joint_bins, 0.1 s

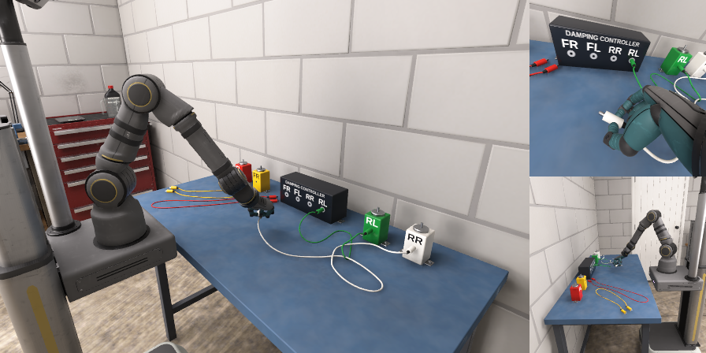R joints 36 20 -1 126 86 25 -72, 444 -154 56, 16 46 -87, 84 -53 -12, 3, tips 15 27 90, 15 48 91, 6 38 52. Torso joints 511. Base. Camera -122 -855 526, 60 72 -34, 76 -65 -2

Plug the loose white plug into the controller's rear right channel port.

122 130 129 124 127 112 152 0 128 128 128 128 128 128 128 128 128 128 128 128 128
